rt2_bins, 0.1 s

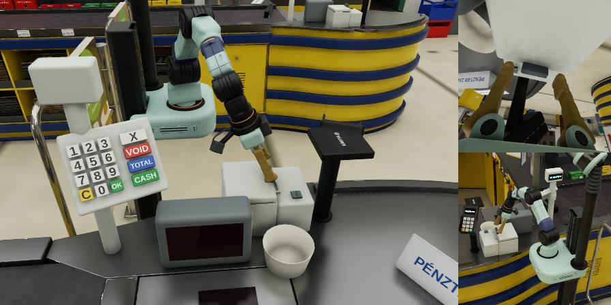R 253 -315 161, 41 0 -91, 0 100 0, 70. Camera 103 -988 651, 8 83 -55, 100 -9 0

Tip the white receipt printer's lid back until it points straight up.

0 130 128 124 127 128 128 179
